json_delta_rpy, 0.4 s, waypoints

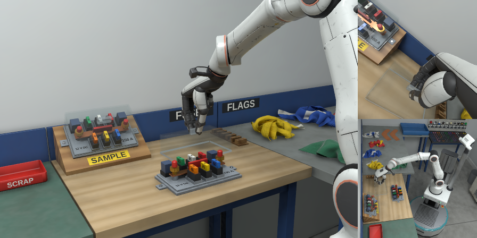R 400 -577 88, 0 -2 -100, 64 -77 2, 6, tips 23 50 177, 33 78 178, 9 78 178, -15 62 79, -32 59 72. Base. Camera 310 536 415, 12 -96 -26, -99 -12 -2

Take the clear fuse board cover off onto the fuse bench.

{"arm": {"position": {"x": 0.4, "y": 0.0, "z": -0.1}, "grip": 0.08, "thumb": {"thumb_x": 0.0, "thumb_y": -2.5, "thumb_z": 0.3}, "index": {"index_x": 0.3, "index_y": 2.5, "index_z": 0.6}, "middle": {"middle_x": 0.3, "middle_y": 3.0, "middle_z": 0.3}, "ring": {"ring_x": -0.3, "ring_y": 0.3, "ring_z": -0.2}, "little": {"little_x": 1.5, "little_y": -0.6, "little_z": 0.6}}}
